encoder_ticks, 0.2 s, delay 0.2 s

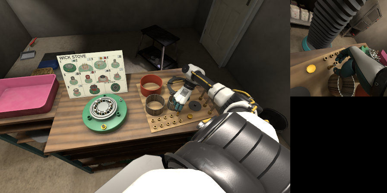R joints 1 56 72 93 -98 -116, 266 -498 92, -1 5 -100, -19 98 5, 22, tips 16 28 124, 24 65 125, 7 65 125, -10 40 66, -21 39 59. Torso joints 459. Base. Head -39 52. Camera 48 -54 775, 49 -38 -79, -62 -78 0
2054,2684,2867,3104,928,725,22,16,28,124,24,65,125,7,65,125,-10,40,66,-21,39,59,459,0,0,2048,1609,2635

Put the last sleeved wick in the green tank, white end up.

2087,2639,2812,3045,918,690,22,15,28,124,24,65,125,7,65,125,-10,40,67,-21,39,59,459,0,0,2048,1610,2635
